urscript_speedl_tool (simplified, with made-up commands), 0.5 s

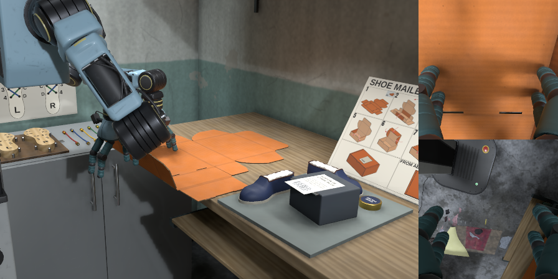R -251 455 1180, -6 100 4, 63 1 78, 106, tips 19 -61 131, 19 61 131, -19 61 131, -19 -61 131. L -168 485 1398, 0 100 0, -82 0 -57, 112, tips 18 66 131, 19 -66 131, -19 -66 131, -19 66 131. Base. Camera 1376, 0 31 95, 100 -1 0

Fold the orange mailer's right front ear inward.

right: speedl(in_tool([-0.137, -0.029, 0.039, -0.30, 0.54, 0.23]), a=5)
right: rq_move(13)
right: set_thumb([0.000, 0.000, 0.000])
right: set_index([0.000, 0.000, 0.000])
right: set_middle([0.000, 0.000, 0.000])
right: set_ring([0.000, 0.000, 0.000])
left: speedl(in_tool([0.001, 0.000, 0.019, 0.00, 0.00, 0.00]), a=5)
left: rq_move(0)
left: set_thumb([0.000, 0.000, 0.000])
left: set_index([0.000, 0.000, 0.000])
left: set_middle([0.000, 0.000, 0.000])
left: set_ring([0.000, 0.000, 0.000])
set_base([0.000, 0.000, 0.000])
